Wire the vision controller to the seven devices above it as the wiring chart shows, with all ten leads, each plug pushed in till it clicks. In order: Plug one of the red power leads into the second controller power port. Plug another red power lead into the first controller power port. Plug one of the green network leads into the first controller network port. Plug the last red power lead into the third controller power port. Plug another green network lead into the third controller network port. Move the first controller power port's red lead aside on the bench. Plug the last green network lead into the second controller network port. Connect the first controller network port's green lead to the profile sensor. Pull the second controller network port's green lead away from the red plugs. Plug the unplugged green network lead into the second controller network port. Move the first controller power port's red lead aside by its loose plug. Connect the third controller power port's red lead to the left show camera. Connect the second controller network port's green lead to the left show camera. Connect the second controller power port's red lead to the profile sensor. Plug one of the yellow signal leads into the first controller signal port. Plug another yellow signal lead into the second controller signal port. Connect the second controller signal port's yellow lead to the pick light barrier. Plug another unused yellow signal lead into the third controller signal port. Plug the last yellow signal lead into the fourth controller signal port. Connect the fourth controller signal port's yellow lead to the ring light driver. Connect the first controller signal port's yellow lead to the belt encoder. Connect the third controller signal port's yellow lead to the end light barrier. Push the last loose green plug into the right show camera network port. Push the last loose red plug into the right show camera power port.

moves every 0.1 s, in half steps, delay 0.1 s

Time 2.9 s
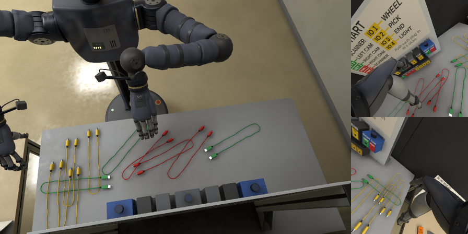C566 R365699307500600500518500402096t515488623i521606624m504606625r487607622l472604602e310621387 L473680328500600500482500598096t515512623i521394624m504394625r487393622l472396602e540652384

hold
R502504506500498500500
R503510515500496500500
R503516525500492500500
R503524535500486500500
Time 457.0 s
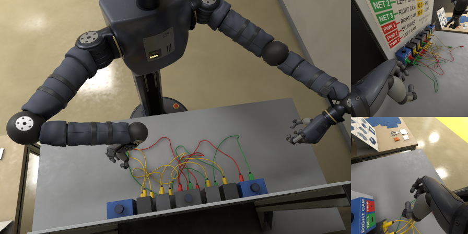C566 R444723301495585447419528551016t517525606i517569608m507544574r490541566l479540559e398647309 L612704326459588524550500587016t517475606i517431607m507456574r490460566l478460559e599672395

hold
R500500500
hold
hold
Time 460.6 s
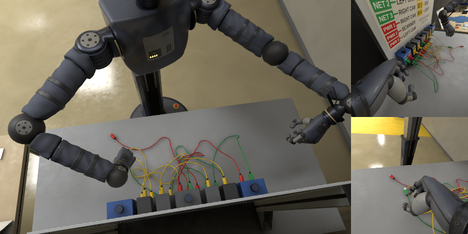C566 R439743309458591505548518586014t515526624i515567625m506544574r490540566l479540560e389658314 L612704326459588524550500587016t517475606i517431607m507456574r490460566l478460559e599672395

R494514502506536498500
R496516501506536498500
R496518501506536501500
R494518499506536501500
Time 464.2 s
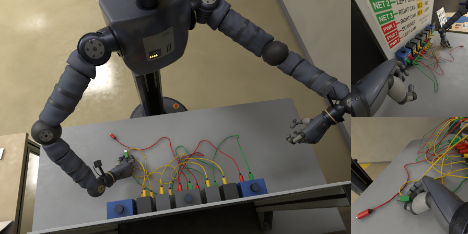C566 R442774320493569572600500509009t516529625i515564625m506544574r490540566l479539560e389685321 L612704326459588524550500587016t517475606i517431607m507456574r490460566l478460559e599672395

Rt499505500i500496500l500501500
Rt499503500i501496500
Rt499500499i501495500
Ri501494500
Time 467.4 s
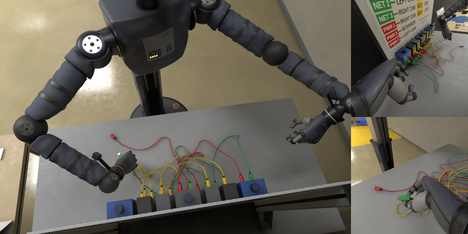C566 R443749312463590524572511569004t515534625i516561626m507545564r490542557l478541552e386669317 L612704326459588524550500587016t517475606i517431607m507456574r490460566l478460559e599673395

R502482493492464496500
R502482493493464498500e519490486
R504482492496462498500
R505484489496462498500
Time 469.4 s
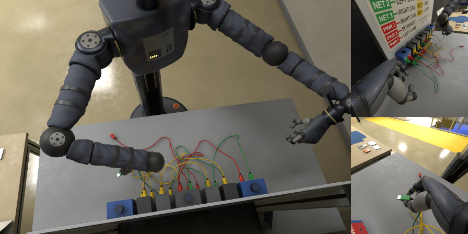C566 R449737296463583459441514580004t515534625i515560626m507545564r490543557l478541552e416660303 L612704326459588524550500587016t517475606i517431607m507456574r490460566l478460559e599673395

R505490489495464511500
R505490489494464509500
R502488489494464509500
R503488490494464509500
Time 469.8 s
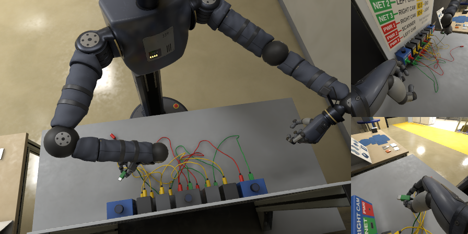C566 R450735294469579447423512563004t515534625i516560626m507545564r490543557l478541552e419658303 L612704326459588524550500587016t517475606i517431607m507456574r490460566l478460559e599672395

R503488490493464508500
R501488492493464508500
R503486490491464509500
R502488489491466509500
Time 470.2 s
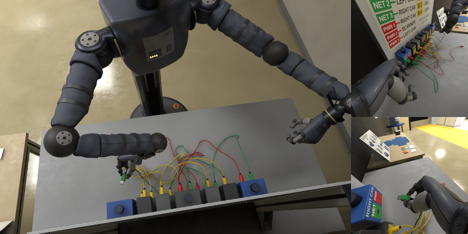C566 R451732291481575437408509538004t515534625i516560626m507545564r490543557l478541552e420656302 L612704326459588524550500587016t517475606i517431607m507456574r490460566l478460559e599672395

R501490487493466508500
R501492484492464506500e503480500
R503496480492466506500e500484500
R506510471494472505500e496504501
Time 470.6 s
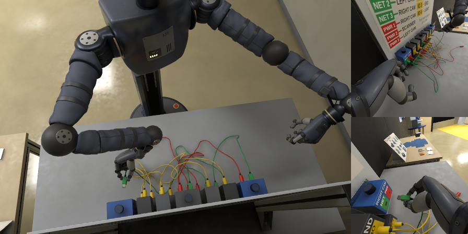C566 R452730287497569428400505509004t515534625i516560626m507545564r490543557l478541552e420652302 L612703326459588524550500587016t517475606i517431607m507456574r490460566l478460559e599672395

R504522462495482504500e493514500
R504524462497490502500t500510497
R504520472
R502512486t500509497
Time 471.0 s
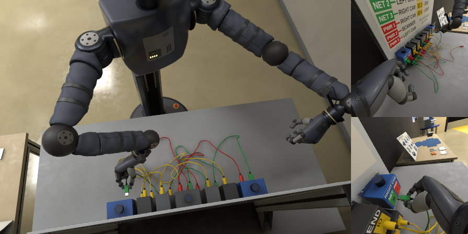C566 R453735279502568426400503499004t515534625i516560626m507545564r490543557l478541552e420654302 L612704326459588524550500587016t517475606i517431607m507456574r490460566l478460559e599672395

hold
hold
hold
R500498500502500499500
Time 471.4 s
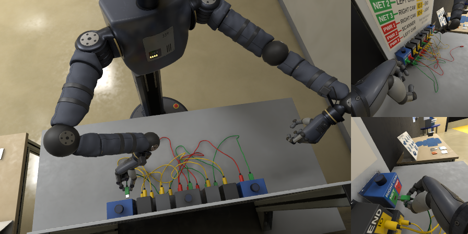C566 R453735278502568426400503499004t515534624i516560626m507545564r490543557l478541552e421655302 L612704326459588524550500587016t517475606i517431607m507456574r490460566l478460559e599672395

R500498497503500498500
R501500494
R501500492
R500500490
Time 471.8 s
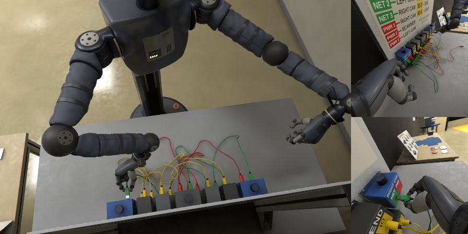C566 R454735277503569427400504499004t515534624i516560626m507545564r490543557l478541552e420654302 L612704326459588524550500587016t517475606i517431607m507456574r490460566l478460559e599672395

R500500490
R501500492
R501500492
R501498494
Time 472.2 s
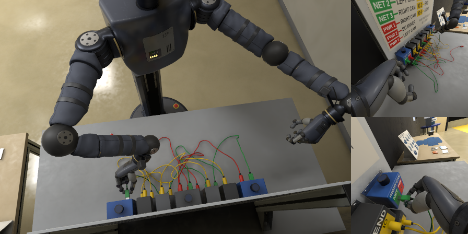C566 R454735275503569427400504499004t514534624i515560626m507545564r490543557l478541552e420654302 L612704326459588524550500587016t517475606i517431607m507456574r490460566l478460559e599672395

Rt501510497i502491497
R500500497t501512497i502489497
Rt501513496i502487496m500500499r500500499
Rt502518494i502482493
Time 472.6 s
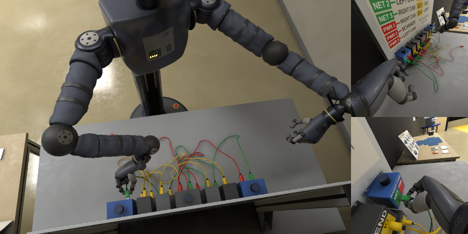C566 R454735275503569427400504499003t514535624i516561626m507545564r490543557l478541552e420654302 L612704326459588524550500587016t517475606i517431607m507456574r490460566l478460559e599672395

R504502492494500499500t504527489i505472487m500499500r499500500
R508502487487500499500t505535483i507465481
R510500483486500501500t506535483
R510500483487500499500m500501499r500500499
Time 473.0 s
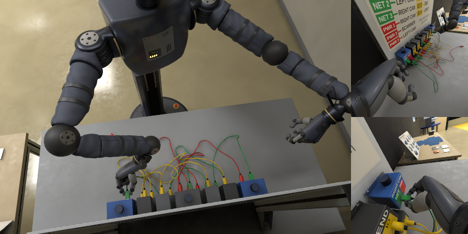C566 R454735274502564423400503500001t513536624i516560625m507544564r489543557l478541552e422655302 L611703326459588524550500587016t517475606i517431607m507456574r490460566l478460559e599672395

R512500479489500498500
R513500473490500500500
R512500469
R510502466494498499500
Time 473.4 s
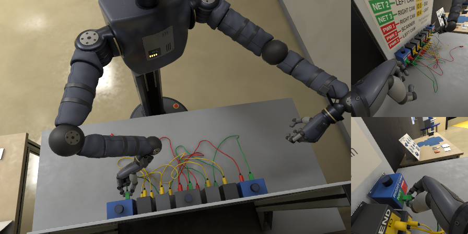C566 R455735273501560420400503500000t509539623i515562626m507545563r490542556l478541551e424656302 L611703327459588524550500586016t517475606i517431607m507456574r490460566l478460559e599672395

R509502469
R507502472
R502504486
R497504500
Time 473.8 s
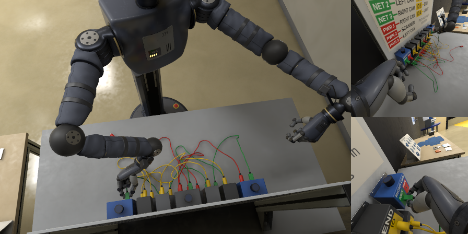C566 R455735272502559419400504500000t509539622i516562626m507545563r490542556l478541551e424656302 L612703327459588524550500587016t517475606i517431607m507456574r490460566l478460559e599672395

R498504501
hold
R499502498
hold
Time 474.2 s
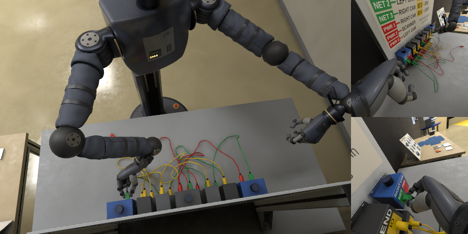C566 R455735272503558419400504499000t510538623i516562626m507545563r490542556l478541551e424657302 L612704326459588524550500587016t517475606i517431607m507456574r490460566l478460559e599672395

Rt506525489i504471487
Rt502509497i501490497
Rt500499500i500501500
Rt500498500i499502500
Rt500497500i499503500
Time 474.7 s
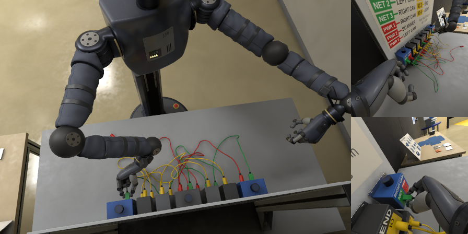C566 R455735272503558419400504499004t510536623i516564626m507545563r490542556l478541551e423657302 L612704326459588524550500587016t517475606i517431607m507456574r490460566l478460559e599672395

Rt500497500i499504500
Rt503490500i500506499m500499505r500500503l500499502
Rt504491501i500503500m500498507r500499504l500498505
Rm500498507r500498507l500499504
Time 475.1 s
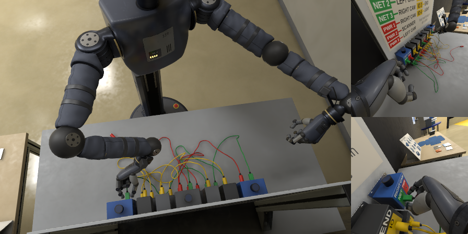C566 R455735272503558419400504499012t512529623i516568625m507544565r490542558l478541553e423657302 L612704326459588524550500587016t517475606i517431607m507456574r490460566l478460559e599672395

Rt502498501i499499500m499500506r500500504
Rm499500505r500501503l501500502
Rt501500500m500500502r500500502
Rm500500502r500500502
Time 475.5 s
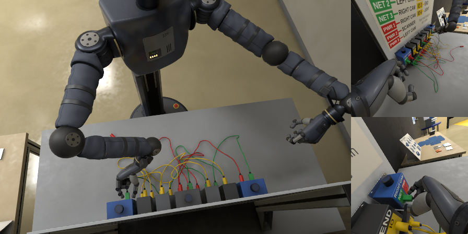C566 R455735272503558419400504499015t514525624i515568626m506543573r490542564l478540557e423657302 L612704326459588524550500587016t517475606i517431607m507456574r490460566l478460559e599672395

Rl500500502
R498500501r500499501
R497500500r500499501
R497498502r500499501
R499486513
R500472527
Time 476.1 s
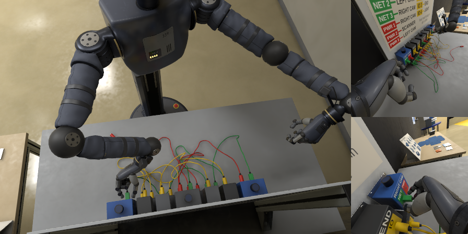C566 R454735272503558419400503499015t515525624i515568626m506543574r490540565l478540559e423656302 L612704326459588524550500587016t517475606i517431607m507456574r490460566l478460559e599672395

R500458540506502498500
R500450544512506496500
R500458534521510495500
R501470522530512493500
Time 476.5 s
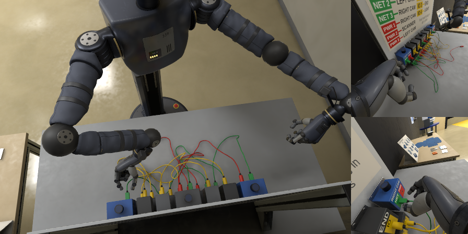C566 R455725281502563423400506502015t515525624i515568626m506543574r490540566l478540559e418650303 L612704326459588524550500587016t517475606i517431607m507456574r490460566l478460559e599672395

R499472516533514491500
R496472515533516488500
R493468518529518486500
R488468521524522485500
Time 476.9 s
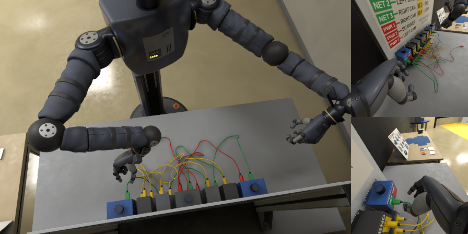C566 R454720285500580440402511516015t515525624i515568626m506543574r490540566l478540559e410645305 L612704326459588524550500587016t517475606i517431607m507456574r490460566l478460559e599672395

R484486532512526486500
R480506540499530488500
R483524535487532492500
R489532525480530497500e517516493
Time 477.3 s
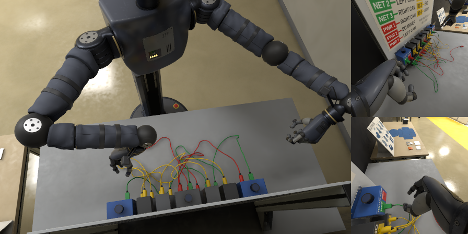C566 R450718293496583445409520536015t515525624i515568626m506543574r490540566l478540559e405647306 L612704326459588524550500587016t517475606i517431607m507456574r490460566l478460559e599672395

R494538519478526501500
R497536517480522503500
R497522510
R498508504497504500500
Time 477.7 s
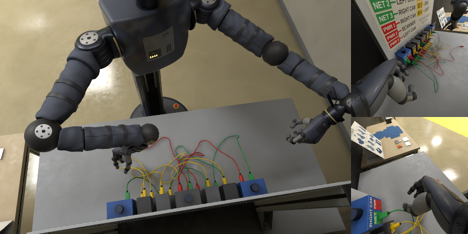C566 R449725296486575435416526548015t515525624i515568626m506543574r490540566l478540559e410651304 L612704326459588524550500587016t517475606i517431607m507456574r490460566l478460559e599672395

hold
hold
hold
Rt500496501i499506501
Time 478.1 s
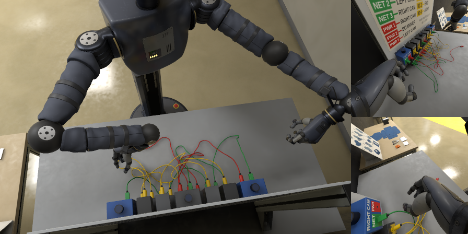C566 R448726297485574434417527549015t515525624i515568626m506543574r490540566l478540559e411651304 L612704326459588524550500587016t517475606i517431607m507456574r490460566l478460559e599672395

Rt500485502i499518502
Rt500472501i500529500
Rt501469498i501529497
Rt501477497i501519496
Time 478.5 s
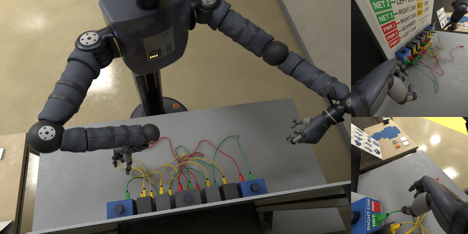C566 R448726297485574434417526549040t514510626i514587628m506543574r490540566l478540559e411651304 L612704326459588524550500587016t517475606i517431607m507456574r490460566l478460559e599672395

hold
Rt500496499
hold
R500500503t500504501i500496501
